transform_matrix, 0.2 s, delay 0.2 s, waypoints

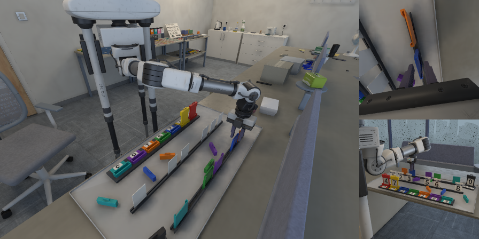R 755 341 78, 0 -1 -100, 91 42 -1, 26. Base. Camera 1147 -172 567, -73 39 -56, 46 89 2
matrix: -0.417 0.909 -0.003 0.755 0.909 0.417 -0.007 0.341 -0.005 -0.006 -1.000 0.078; gripper: 0.026
base: 0.000 0.000 0.000

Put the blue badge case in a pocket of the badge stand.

matrix: -0.416 0.909 -0.003 0.755 0.909 0.416 -0.007 0.341 -0.005 -0.006 -1.000 0.071; gripper: 0.006
base: -0.001 0.000 0.000
